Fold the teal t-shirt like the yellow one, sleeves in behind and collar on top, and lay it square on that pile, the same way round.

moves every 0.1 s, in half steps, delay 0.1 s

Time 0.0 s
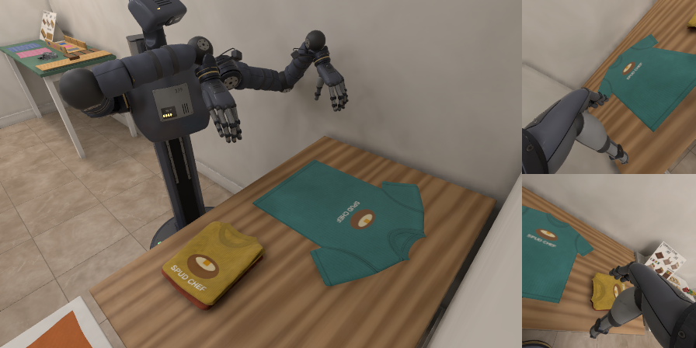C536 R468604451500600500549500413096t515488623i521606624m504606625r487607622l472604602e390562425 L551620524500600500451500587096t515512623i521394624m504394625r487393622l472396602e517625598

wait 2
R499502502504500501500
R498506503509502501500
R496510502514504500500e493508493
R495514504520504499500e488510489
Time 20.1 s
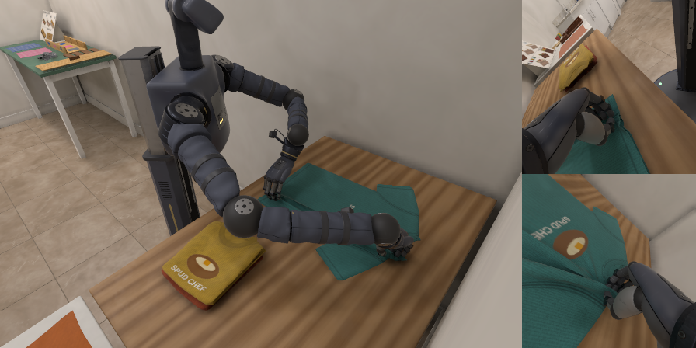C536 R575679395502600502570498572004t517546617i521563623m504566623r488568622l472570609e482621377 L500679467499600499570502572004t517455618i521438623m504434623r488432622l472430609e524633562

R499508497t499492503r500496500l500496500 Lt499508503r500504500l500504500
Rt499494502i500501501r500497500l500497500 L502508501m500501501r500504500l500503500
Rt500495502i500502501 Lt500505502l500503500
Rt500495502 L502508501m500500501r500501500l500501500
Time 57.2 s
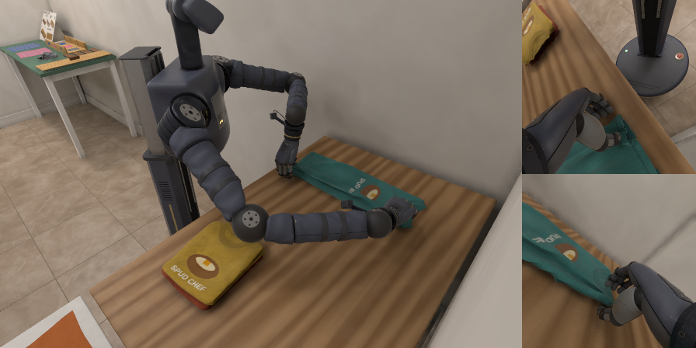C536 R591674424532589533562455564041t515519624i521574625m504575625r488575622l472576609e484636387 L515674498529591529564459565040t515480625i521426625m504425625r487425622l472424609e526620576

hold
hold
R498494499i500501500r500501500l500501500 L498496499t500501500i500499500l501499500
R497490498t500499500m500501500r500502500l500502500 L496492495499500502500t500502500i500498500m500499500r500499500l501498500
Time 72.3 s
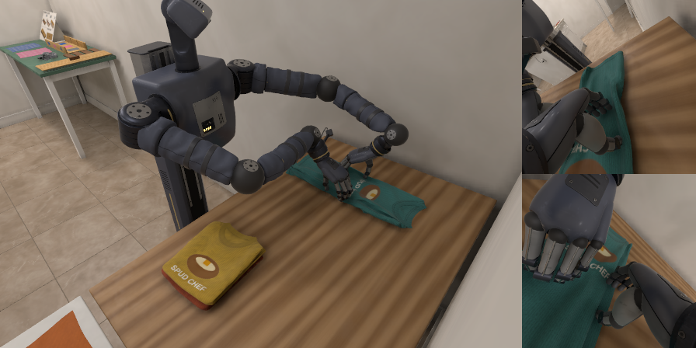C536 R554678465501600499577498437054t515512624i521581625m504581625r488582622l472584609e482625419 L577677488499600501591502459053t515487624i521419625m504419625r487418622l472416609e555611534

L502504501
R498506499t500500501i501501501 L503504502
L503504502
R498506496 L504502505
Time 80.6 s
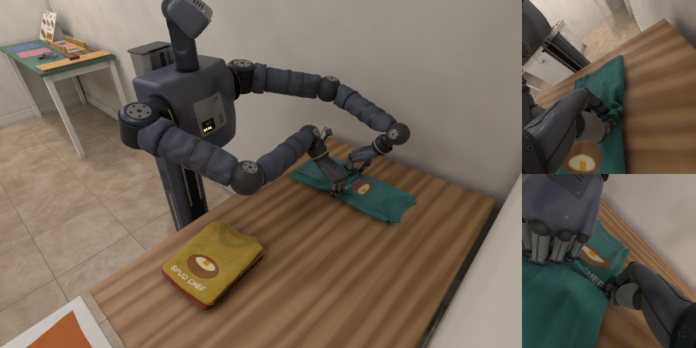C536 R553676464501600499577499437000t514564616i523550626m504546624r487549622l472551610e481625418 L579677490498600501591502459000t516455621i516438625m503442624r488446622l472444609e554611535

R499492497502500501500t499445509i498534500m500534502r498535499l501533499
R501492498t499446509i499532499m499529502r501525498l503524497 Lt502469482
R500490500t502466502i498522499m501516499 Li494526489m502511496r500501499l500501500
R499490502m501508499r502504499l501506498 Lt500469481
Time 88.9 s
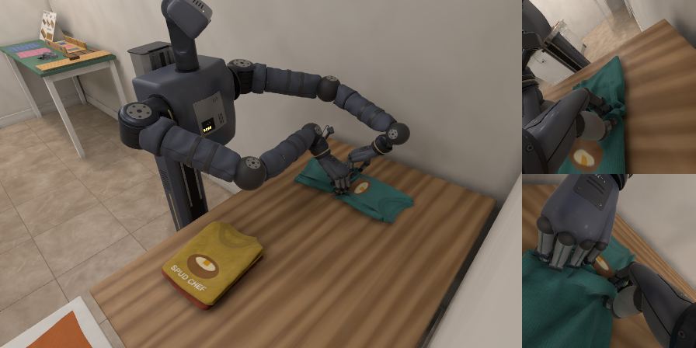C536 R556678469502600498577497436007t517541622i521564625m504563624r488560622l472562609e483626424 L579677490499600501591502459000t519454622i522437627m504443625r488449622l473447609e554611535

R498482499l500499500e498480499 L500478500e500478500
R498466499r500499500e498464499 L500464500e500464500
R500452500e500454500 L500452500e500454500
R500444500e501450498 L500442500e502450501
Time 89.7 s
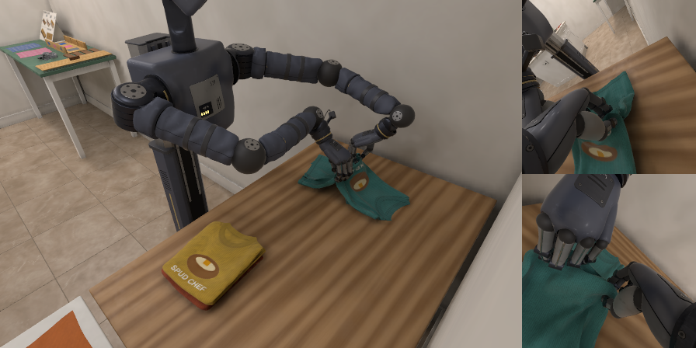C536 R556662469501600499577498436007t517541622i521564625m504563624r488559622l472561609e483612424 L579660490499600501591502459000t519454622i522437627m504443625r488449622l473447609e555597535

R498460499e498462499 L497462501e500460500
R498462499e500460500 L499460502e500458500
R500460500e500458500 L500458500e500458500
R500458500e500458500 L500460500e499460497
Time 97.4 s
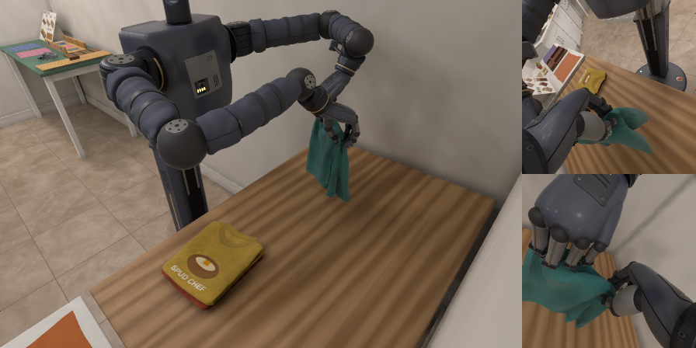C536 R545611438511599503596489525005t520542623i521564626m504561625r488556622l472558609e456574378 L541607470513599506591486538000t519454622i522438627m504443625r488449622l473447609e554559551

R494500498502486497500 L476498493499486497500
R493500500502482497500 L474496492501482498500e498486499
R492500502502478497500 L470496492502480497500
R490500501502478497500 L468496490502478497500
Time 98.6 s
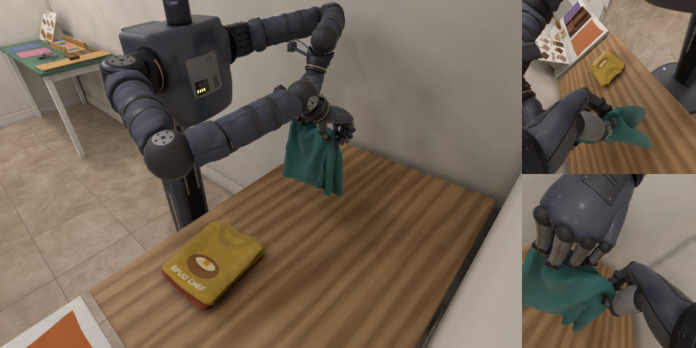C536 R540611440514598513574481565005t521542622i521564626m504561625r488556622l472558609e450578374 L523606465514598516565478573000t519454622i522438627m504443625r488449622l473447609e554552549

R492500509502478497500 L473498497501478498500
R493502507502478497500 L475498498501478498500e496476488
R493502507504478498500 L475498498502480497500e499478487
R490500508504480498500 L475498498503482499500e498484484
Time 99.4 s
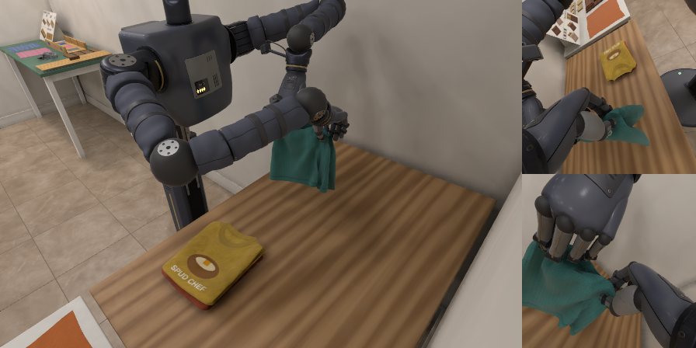C536 R537611444512597522550475583005t522542622i521564626m504560625r488556622l472558609e452583376 L512605464511596524540474588000t519454622i522438627m504443625r488449622l473447609e553546544

R488502514503482499500 L478498500501482498500
R489500517503482499500 L478498500503482499500
R489500517503482499500 L477498502503484499500
R489500517503484499500 L478498500503484499500
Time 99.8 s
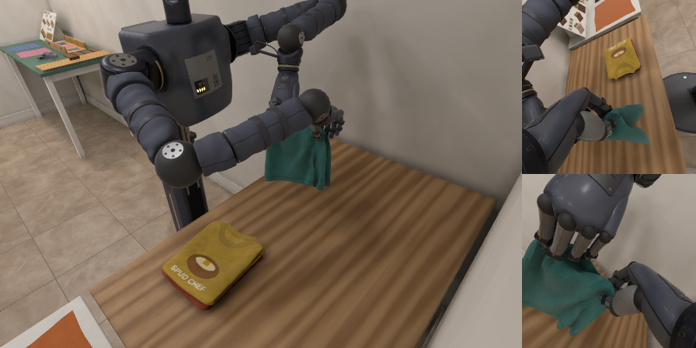C536 R534611447510596525538473588005t522542622i521564626m504560625r488556622l472558609e453585378 L507605464508596527528472592000t519454622i522438627m504443625r487449622l473447609e553543540

R488500518503484499500 L477498502503484499500
R485502519504482498500 L479498503503482499500
R487502520504482498500 L479498503503482499500
R487500520503482499500 L481498504503484499500
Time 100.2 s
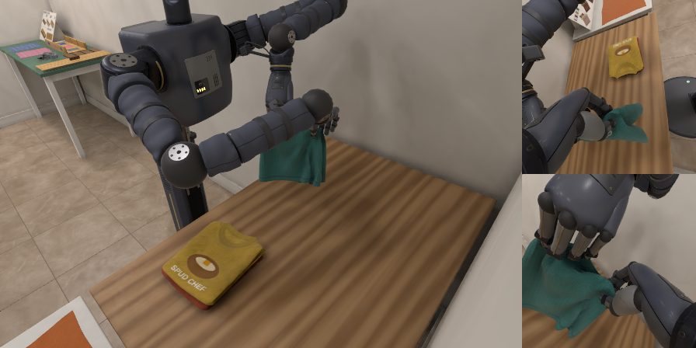C536 R531612451508595529526470592005t522543622i521564626m504560625r488556622l472558609e455588380 L502604465505595530516470594000t518454622i522438627m504443625r487449622l473447609e552540537

R487500520503482499500 L482498502503484499500e492478483
R487500523503484499500 L482500502503484499500
R487500523503484499500 L483500503503484499500
R488500518503486499500e510498507 L485498504503486499500
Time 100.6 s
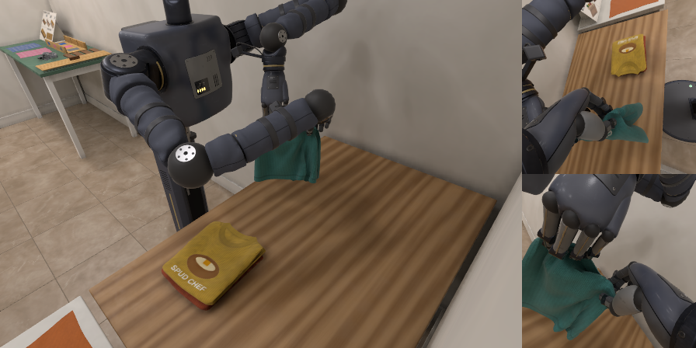C536 R528612456504595532514468594005t522543622i521564626m504560625r488556622l472558609e457589383 L498604465501595532504468595000t518454622i522438627m504443625r487449622l473447609e551536533

R489502517503488499500 L489498505503488499500
R493500514503490499500 L491500503501490498500
R494500513500492500500 L492500502501492498500
R494500508500494500500 L493498503501494498500
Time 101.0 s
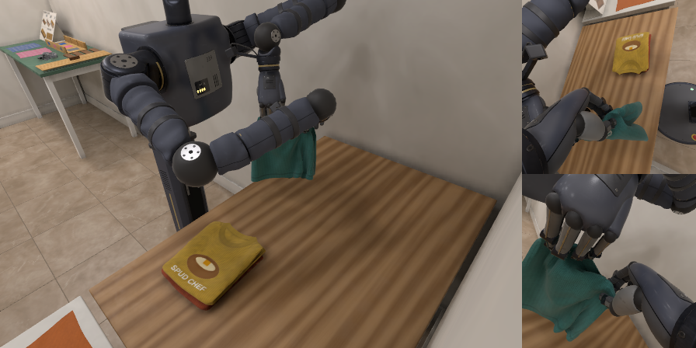C536 R526612460502594534505466594004t522543622i521564626m504560625r488556622l472558609e459590384 L495604466499594534495466594000t518454622i522438627m504443625r487449622l473447609e550534530

R496500507500494500500 L496498502500496500500
L497500501500496500500
R499500502
hold
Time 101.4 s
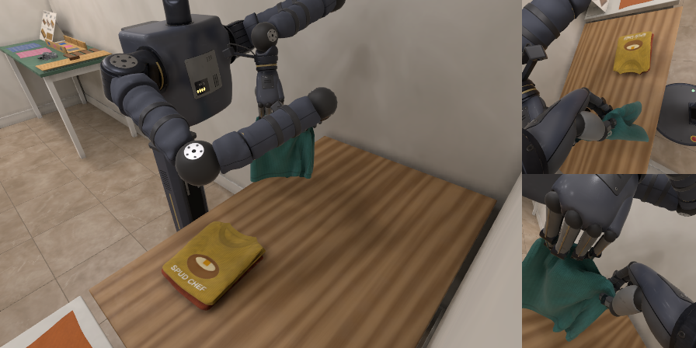C536 R525612461501594534501466594004t522543622i521564626m504560625r488556622l472558609e460590385 L494604467498594534492466594000t518454622i522438627m504443625r487449622l473447609e550533529

hold
hold
B500500498
B500500490
B500500475
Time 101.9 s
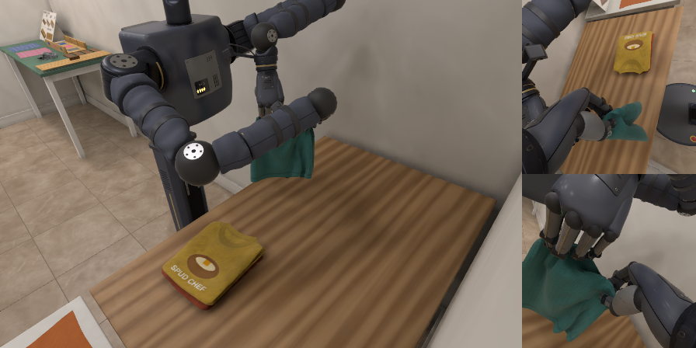C536 R525612461501594534502466594004t522543622i521564626m504560625r488556622l472558609e460590385 L494604466498594534492466594000t518454622i522438627m504443625r487449622l473447609e550533529

B500500459
R498500496501500498500 B500500446
R496500495 B500500437
L497498498 B500500432
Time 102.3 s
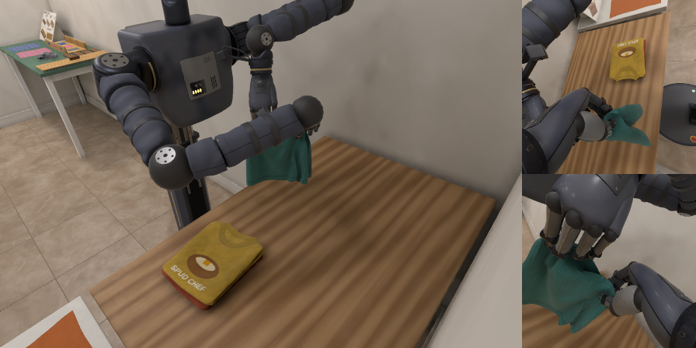C536 R519612448506594534514466593005t522543622i521564626m504560625r488556622l472558609e447590382 L489604458502594534504466594000t518454622i522438627m504443625r487449622l473447609e552533515

L497498501500502500500 B500500430
Ri499486495 B500500432
B500500437
B500500446
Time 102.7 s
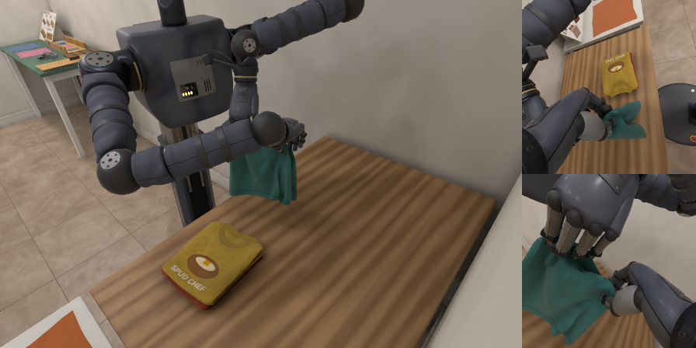C536 R506612430513594532533466588005t521543622i521564626m504560625r488556622l472558609e422590380 L478604446509594533525466591000t518454622i522438627m504443625r487449622l473447609e553534489

B500500457
B500500471
R503498502 B500500487
R505498503 L503500502500498500500
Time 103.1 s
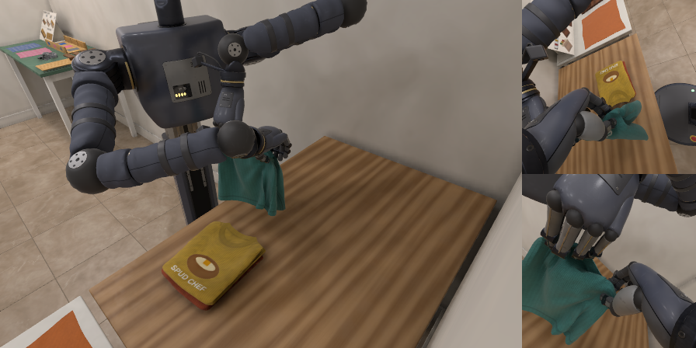C536 R497612421516594530543466583005t520543622i520564626m504560625r488556622l472558609e405590382 L471604440513594531535466587000t519454622i522438627m504443625r487449622l473447609e550533471

hold
hold
hold
hold
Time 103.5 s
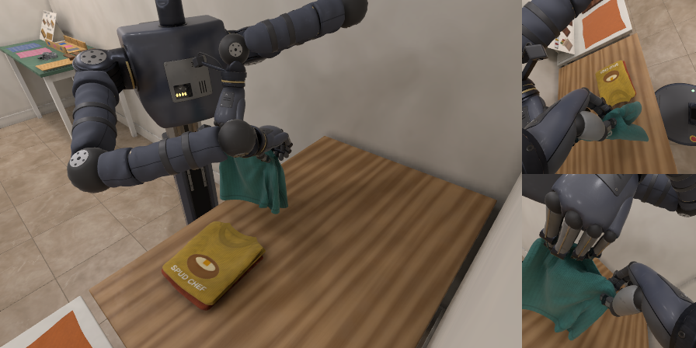C536 R498612421516594530543466584005t520543622i520564626m504560625r488556622l472558609e405590382 L472604440513594532534466588000t519454622i522438627m504443625r487449622l473447609e550533471

hold
hold
hold
hold
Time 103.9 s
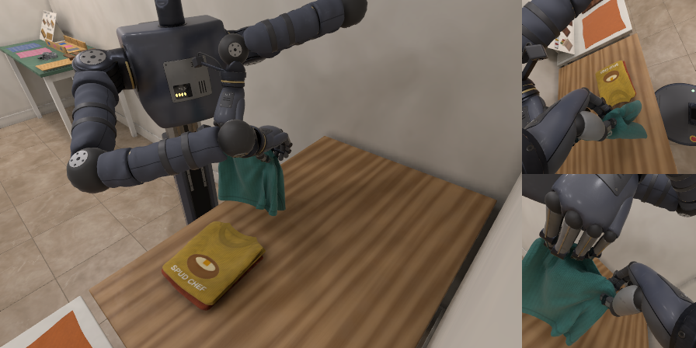C536 R497612421516594530543466584005t520543622i520564626m504560625r488556622l472558609e405590382 L472604440513594532534466588000t519454622i522438627m504443625r487449622l473447609e550533471

hold
hold
hold
hold
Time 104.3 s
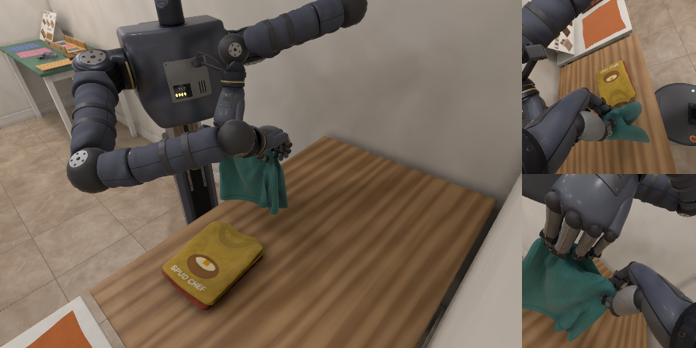C536 R497612421516594530543466584005t520543622i520564626m504560625r488556622l472558609e405590382 L472604440513594532534466588000t519454622i522438627m504443625r487449622l473447609e550533471

hold
hold
hold
hold
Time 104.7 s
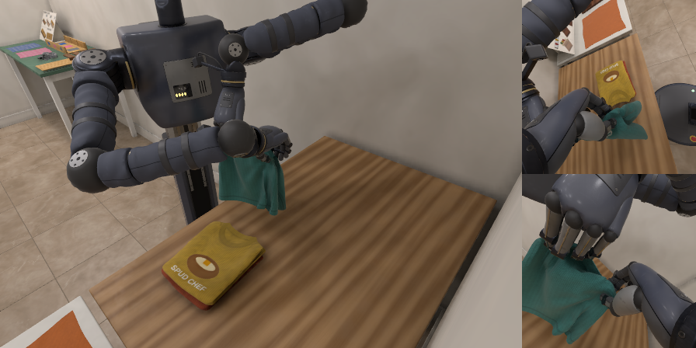C536 R497612421516594530543466584005t520543622i520564626m504560625r488556622l472558609e405590382 L472604440513594532534466588000t519454622i522438627m504443625r487449622l473447609e550533471

hold
hold
hold
hold
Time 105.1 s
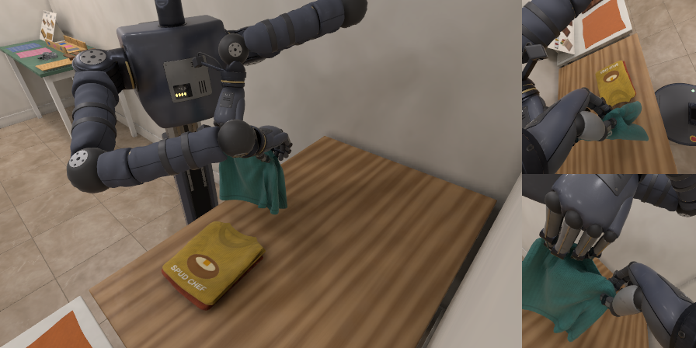C536 R497612421516594530543466584005t520543622i520564626m504560625r488556622l472558609e405590382 L472604440513594532534466588000t519454622i522438627m504443625r487449622l473447609e550533471

hold
hold
hold
hold
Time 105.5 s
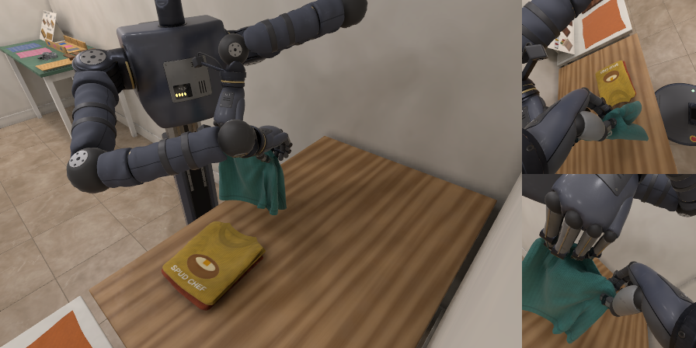C536 R497612421516594530543466584005t520543622i520564626m504560625r488556622l472558609e405590382 L472604440513594532534466588000t519454622i522438627m504443625r487449622l473447609e550533471

hold
hold
hold
hold
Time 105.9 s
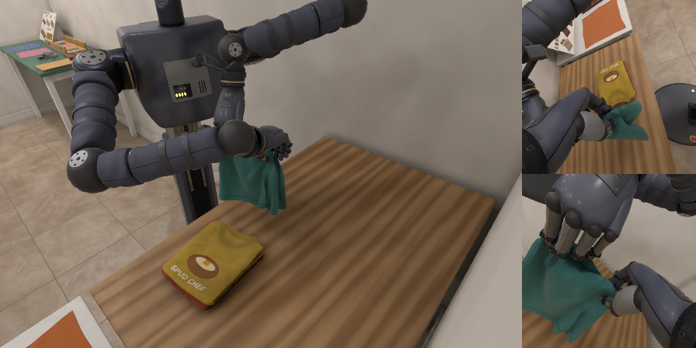C536 R497612421516594530543466584005t520543622i520564626m504560625r488556622l472558609e405590382 L472604440513594532534466588000t519454622i522438627m504443625r487449622l473447609e550533471

hold
hold
hold
hold
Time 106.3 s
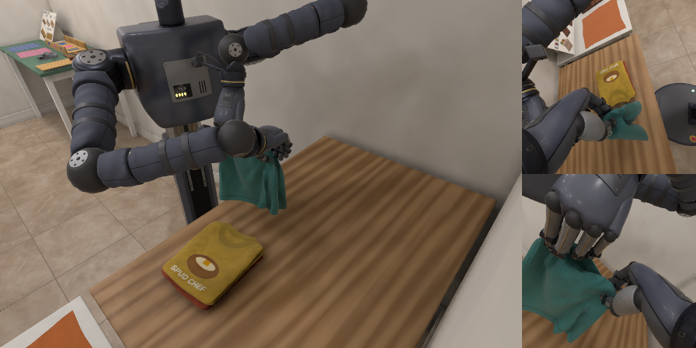C536 R497612421516594530543466584005t520543622i520564626m504560625r488556622l472558609e405590382 L472604440513594532534466588000t519454622i522438627m504443625r487449622l473447609e550533471

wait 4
R500502500 L500504500
R500514500e500514500 L500514500e500514500
R500532500e500532500 L499530502e500530500
R500546500e500544500 L500544500e500542500
R500552500e499548502 L500552500e499548497
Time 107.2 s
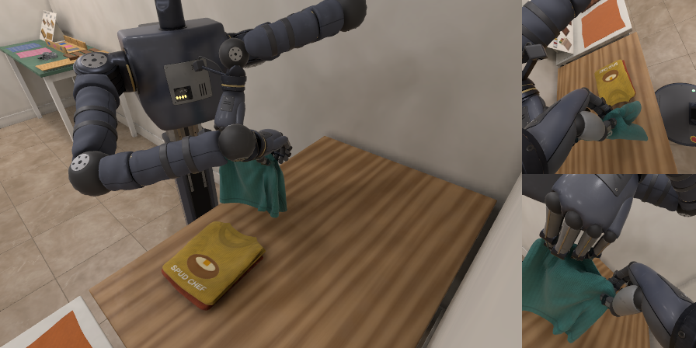C536 R497616421516594530543466584005t520543622i520564626m504560625r488556622l472558609e405593382 L472608440513594532534466588000t519454622i522438627m504443625r487449622l473447609e550537471

R500548500e499546502 L500548500e499546497
R500542500e500542500 L500542500e501542498
R499538502e500540500 L500538500e500540500
R499536502e500538500 L500536500e499538502
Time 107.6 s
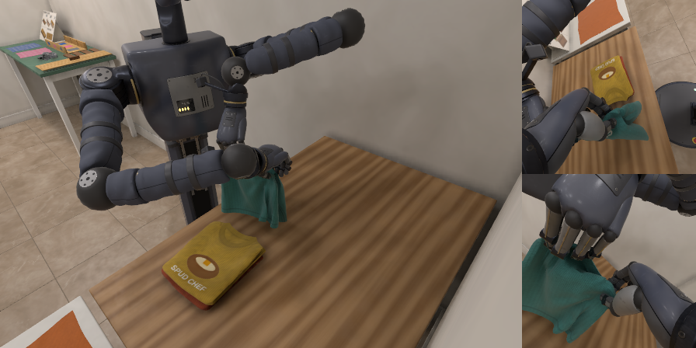C536 R497626421516594530543466584005t520543622i520564626m504560625r488556622l472558609e405603383 L472619440513594532534466588000t519454622i522438627m504443625r487449622l473447609e550547470

R500526500e501532498 L500526500e499532504
Re501518498 Le499518504
R500500500
L499500502
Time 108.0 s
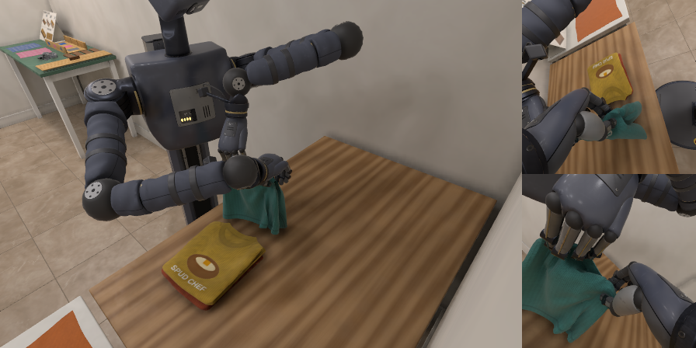C536 R497632421516594530543466584005t520543622i520564626m504560625r488556622l472558609e405610382 L472624440513594532534466588000t519454622i522438627m504443625r487449622l473447609e550554471

hold
R500502500
hold
hold
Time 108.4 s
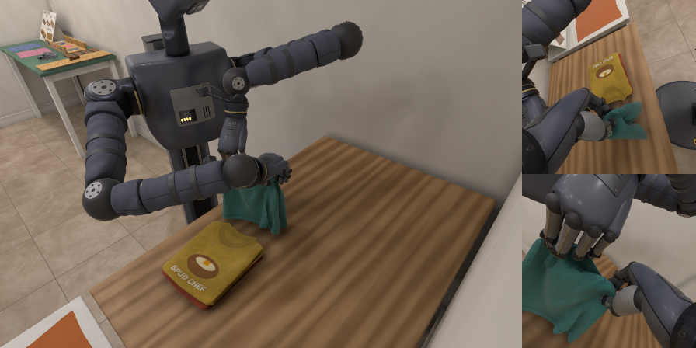C536 R497632421516594530543466584005t520543622i520564626m504560625r488556622l472558609e405610382 L472624440513594532534466588000t519454622i522438627m504443625r487449622l473447609e550554471

R498500499 L498500499
R497500498 L497500498
R496500495 L494500494
R494502491 L494500491
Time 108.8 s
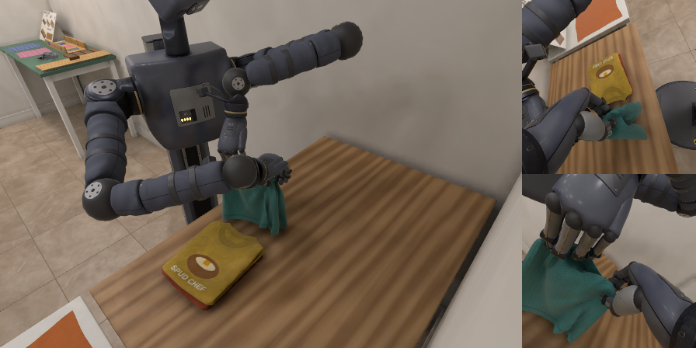C536 R497632421516594530543466584005t520543622i520564626m504560625r488556622l472558609e405610382 L472624440513594532534466588000t519454622i522438627m504443625r487449622l473447609e550554471

R492502487 L492500487
R490502483 L490500483
R487502479 L486502481
R484504477 L486504478
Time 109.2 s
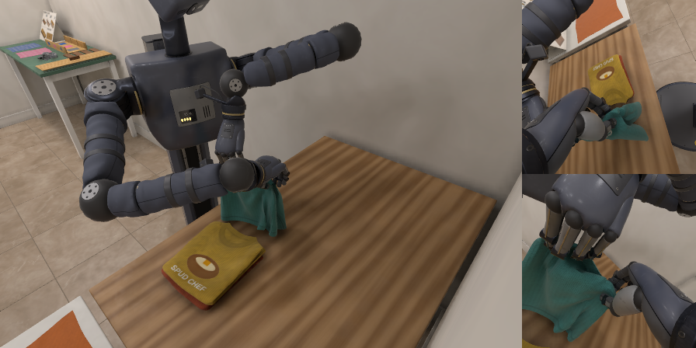C536 R496632418516594530543466584005t520543622i520564626m504560625r488556622l472558609e403610382 L470624437513594532534466588000t519454622i522438627m504443625r487449622l473447609e548554468

R484504477 L484504477
R484504477502502501500 L482504476500502500500
R484506477 L482504476
R484506477 L482504476
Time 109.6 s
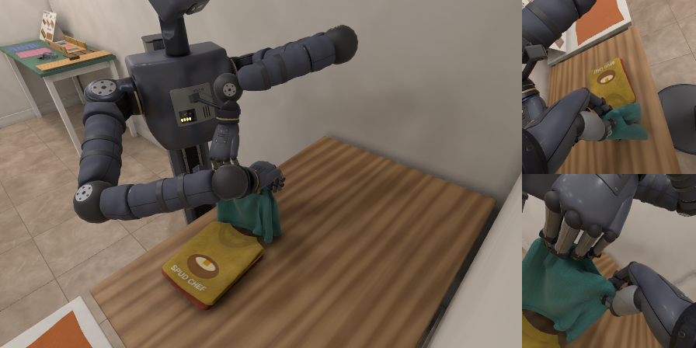C536 R492633413516594530544466583005t520543622i520564626m504560625r488556622l472558609e400611381 L467625432513594532535466587000t519454622i522438627m504443625r487449622l473447609e544554463

R484506477 L482504476
R482506476 L483504474
R482506476e484494494 L482504476e482500481
R483504479 L481506475e480500479
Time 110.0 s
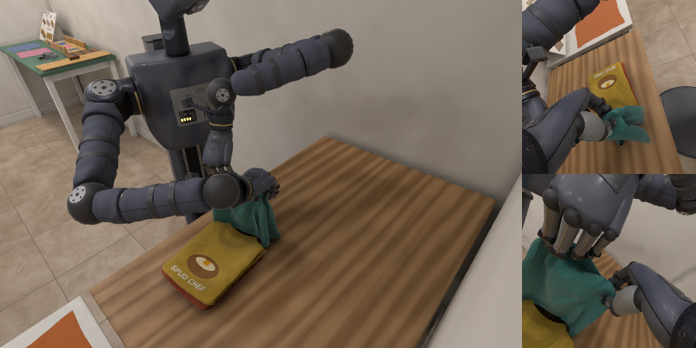C536 R488634408516594531544465583005t520543622i520564626m504560625r488556622l472558609e397611381 L463626427513594532535466587000t519454622i522438627m504443625r487449622l473447609e540555458

R483504479 L479506474e478502478
R483508479 L479508474e478502478
R484508477500498500500 L481508475
R484508477 L481508475
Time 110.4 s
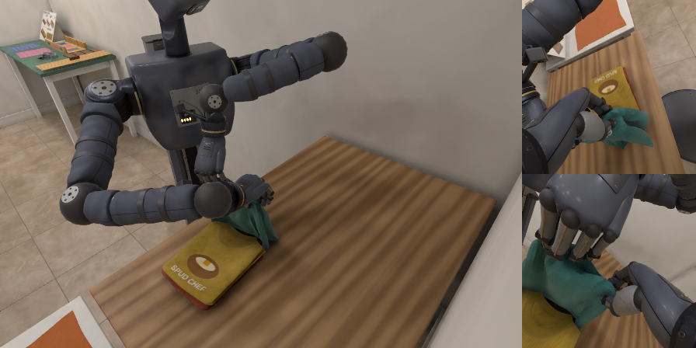C536 R485636403516594531544465583005t520543622i520564626m504560625r488556622l472558609e393611380 L458628421513594532535466587000t519454622i522438627m504443625r487449622l473447609e536556453

R483508479 L481510475
R483508479499498502500 L481510475
R484508477 L481510475
R485510480 L482510476
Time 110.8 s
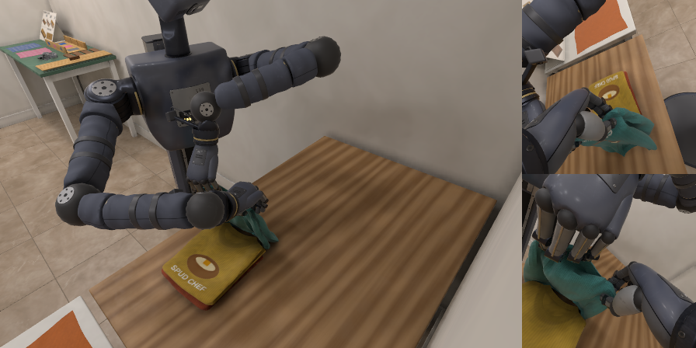C536 R481638399515594531543466584005t520543622i520564626m504560625r488556622l472558609e391611380 L454630415513594532535466587000t519454622i522438627m504443625r487449622l473447609e531557449

R485512480 L484512477
R485512480500498500500 L481514478
R485512480 L481516478
R485514480500498500500 L482516476
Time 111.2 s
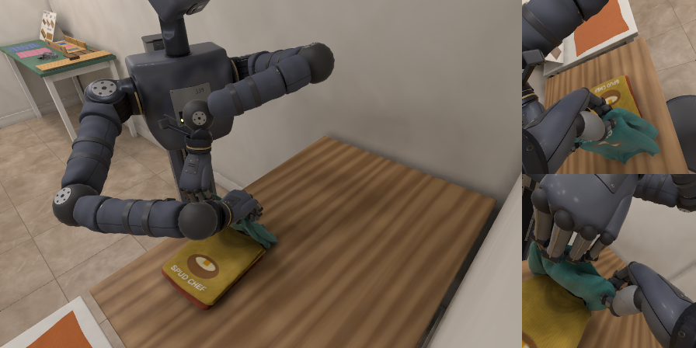C536 R477640394515594531542466584005t520543622i520564626m504560625r488556622l472558609e389612380 L450633410513594532535466587000t519454622i522438627m504443625r487449622l473447609e526560444

R485516480 L484516477499500502500
R485516480500498500500 L483516479
R485516480 L483516479
R486516481 L483518479e476506486
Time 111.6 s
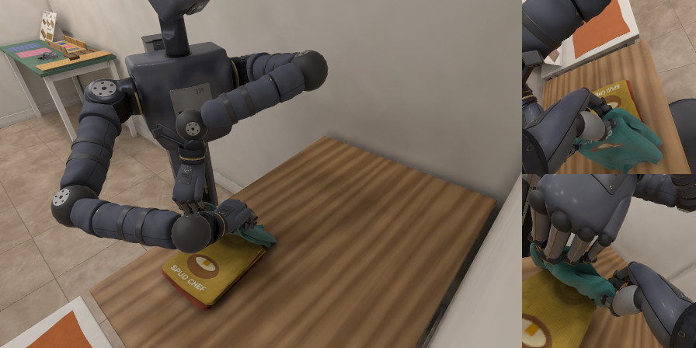C536 R474643389515594531541466584005t520543622i520564626m504560625r488556622l472558609e388613381 L447636405513594532535466587000t519454622i522438627m504443625r488449622l473447609e522563441

R486516481500498500500 L483520479
R486516481 L485518480
R488516482 L485518480e487530487
R487518484 L485520480e490544486
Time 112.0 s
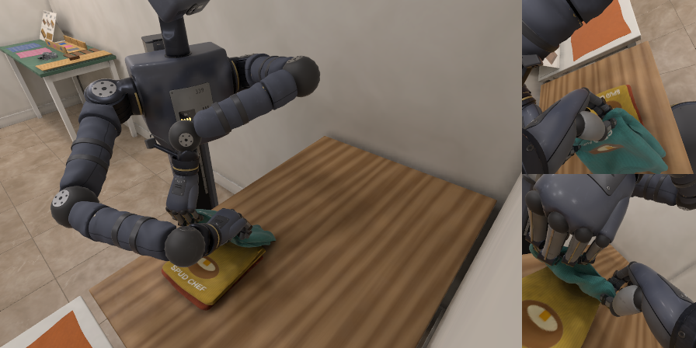C536 R471647385514594531540465585005t520543622i520564626m504560625r488556622l472558609e387614381 L443640400513594532535466587000t519454622i522438627m504443625r488449622l473447609e517565438

R487520484500498500500 L485522480e490554486
R488520482 L486522481e491554489
R488518482 L486522481e489552491
R488520485 L486522481e485550490
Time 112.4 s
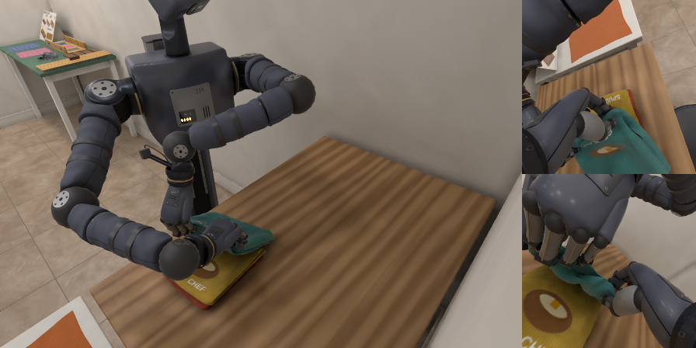C536 R468651381514594532539465585005t520543622i520564626m504560625r488556622l472558609e387614381 L440645396513594532535466587000t519454622i522438627m504443625r488449622l473447609e515576435

R488520485 L485524483e481546492
R488522485497498501500 L487526484e486546496
R490518486e499502497 L488522485e485542497
R492514487e503494499 L492516487e485534497
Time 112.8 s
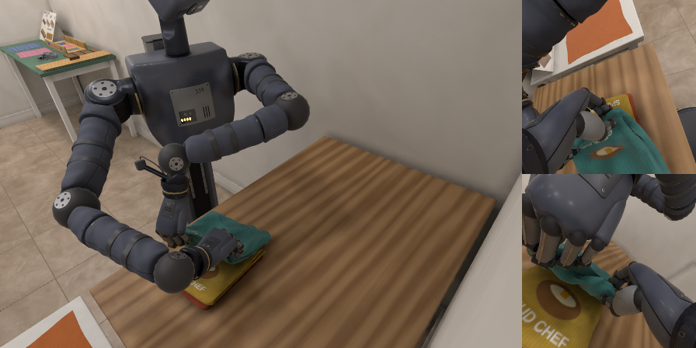C536 R465656378514594531539466586005t520543622i520564626m504560625r488556622l472558609e387616382 L436651392513594532535466587000t519454622i522438627m504443625r488449622l473447609e512587433

R493512493500500500500e502496501 L491514492e489526498
R495512497 L493514496e493522500
R496506495 L496508495e493522500
R498504496 L498504496e493522500
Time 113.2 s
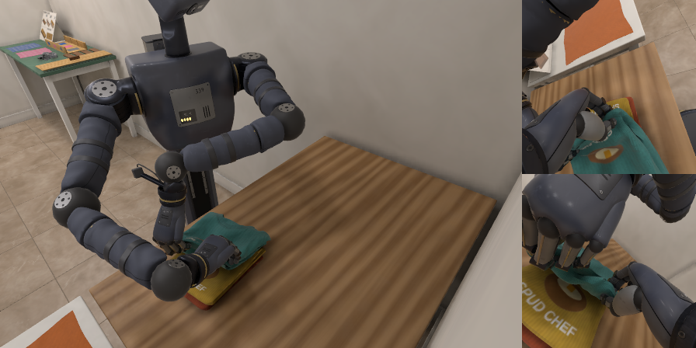C536 R464659376514594531539466586005t520543622i520564626m504560625r488556622l472558609e387615382 L435654390513594532535466587000t519454622i522438627m504443625r488449622l473447609e509593433

hold
hold
hold
L500500500
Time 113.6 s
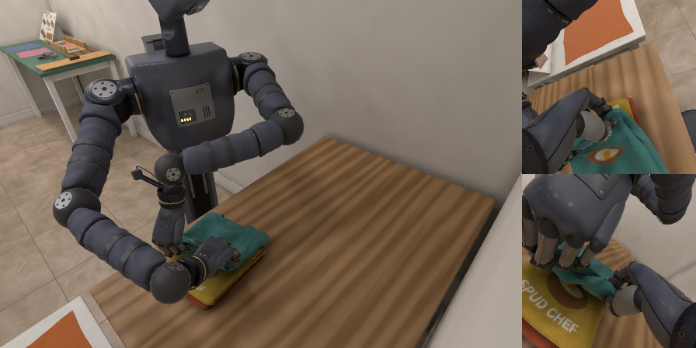C536 R463659375514594531539466586005t520543622i520564626m504560625r488556622l472558609e387615382 L434655389513594531535466587000t519454622i522438627m504443625r488449622l473447609e508596433

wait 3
R499500497 L498502499
R496502495 L497504498
R496504492 L496506495
R492506490 L496510492
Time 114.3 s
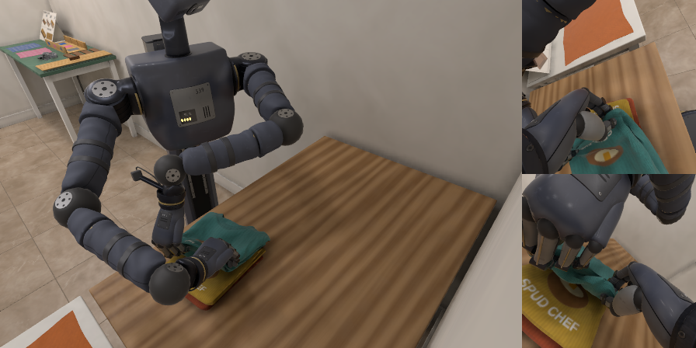C536 R463660375514594531539466586005t520543622i520564626m504560625r488556622l472558609e387615382 L434655389513594531535466587000t519454622i522438627m504443625r488449622l473447609e508596433

R493506488 L494512491
R492506487 L491512492
R492506487 L491510492
R492506487 L491510492
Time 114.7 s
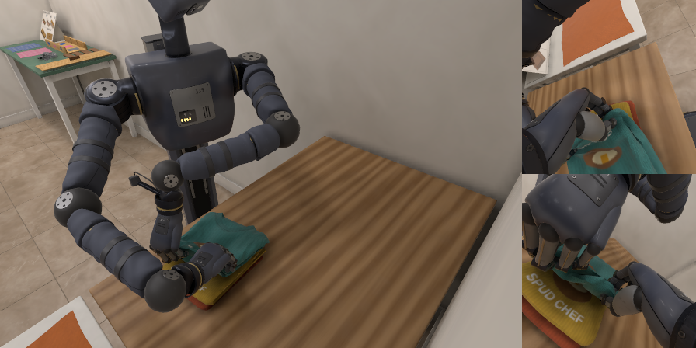C536 R461661372514594531539466586005t520543622i520564626m504560625r488556622l472558609e388615382 L433658387513594532535466587000t519454622i522438627m504443625r488449622l473447609e506598433

R492506487 L494512491500500500500
R492506487 L494512491
R492508487500502500500 L494512491e486520500
R492506487 L491512492e484524502
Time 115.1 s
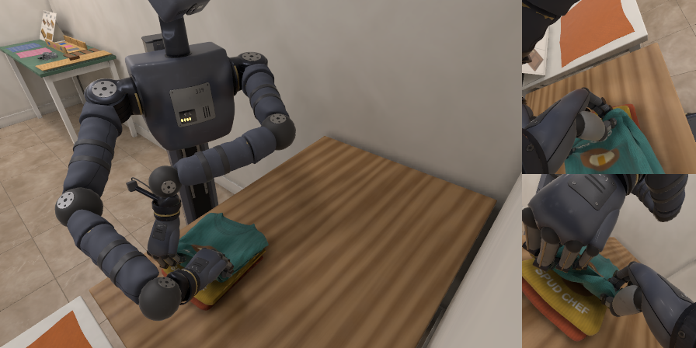C536 R459663369514594531539466586005t520543622i520564626m504560625r488556622l472558609e388615382 L431660385513594532535466587000t519454622i522438627m504443625r488449622l473447609e503599432

R492506487 L492512490500500500500e483522501
R492506487 L494510491
R492508487 L493512493
R492506490 L493510493
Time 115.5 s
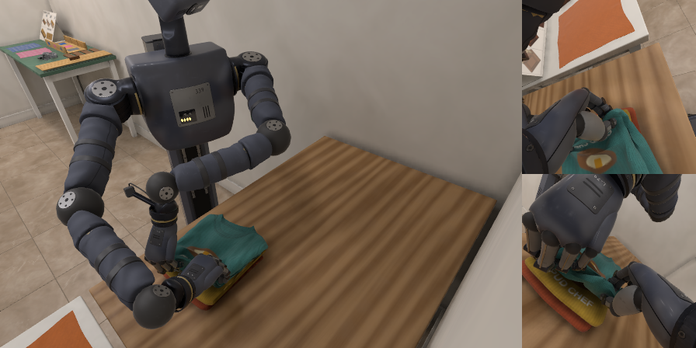C536 R457664366514594531539466585005t520543622i520564626m504560625r488556622l472558609e389615382 L430663383513594532535466587000t519454622i522438627m504443625r488449622l473447609e500603433

R496504492 L494508494
R496502495 L498504496
R498502496 L499502497
L498502499
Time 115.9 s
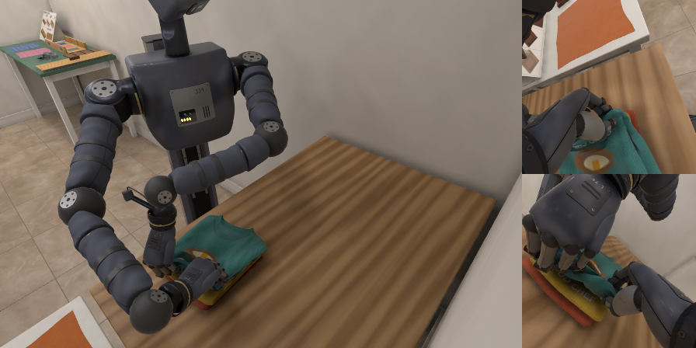C536 R456665365514594531539466585005t520543622i520564626m504560625r488556622l472558609e390615382 L429664382513594532535466587000t519454622i522438627m504443625r488449622l473447609e498604433

hold
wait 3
R499500497500502500500
L503502499500502500500
R499502494501504498500
